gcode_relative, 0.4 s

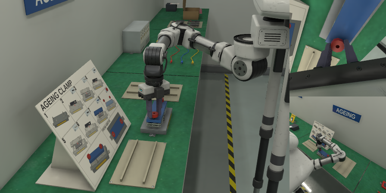R 579 160 77, 0 1 -100, -73 -68 0, 30. Base. Camera 361 1310 657, 20 -89 -40, -98 -21 -2

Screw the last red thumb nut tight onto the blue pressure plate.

G91 G1 X0.3 Y0.1 Z-1.2 A-0.5 B0.1 C-49.9 S18.8
